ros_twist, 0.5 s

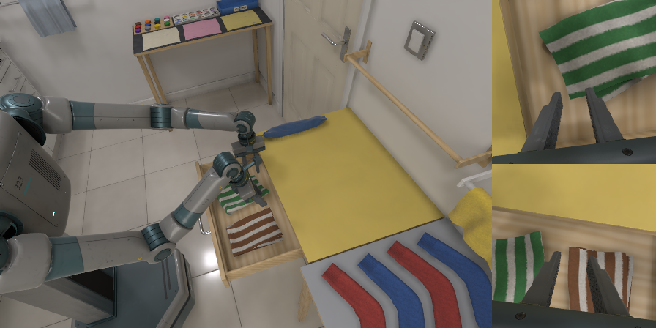R 719 -48 757, 38 -1 -93, -1 -100 0, 40. L 739 136 696, 0 -13 -99, -100 1 0, 36. Base. Camera 582 -583 1641, 12 63 -77, 95 -29 -9

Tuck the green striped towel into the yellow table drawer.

right_twist: {linear: {x: 0.000, y: 0.000, z: 0.000}, angular: {x: 0.00, y: 0.00, z: 0.00}}
right_gripper: {position: 0.040}
left_twist: {linear: {x: -0.001, y: -0.006, z: -0.045}, angular: {x: -0.02, y: -0.01, z: 0.02}}
left_gripper: {position: 0.038}
cmd_vel: {linear: {x: 0.000, y: 0.000}, angular: {z: 0.000}}
